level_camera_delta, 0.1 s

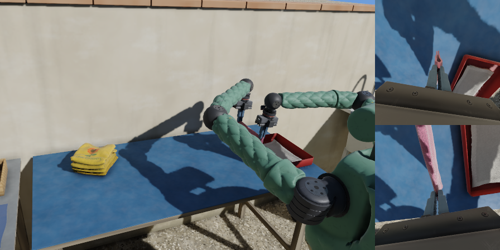R 445 748 1543, -12 99 4, 92 10 38, 5. L 357 748 1757, -7 99 -11, 92 10 38, 5. Base. Camera 1736, 2 41 91, 100 -5 0

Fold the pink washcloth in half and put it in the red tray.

R530497492497500502502 L530497492500500502499 B500500500
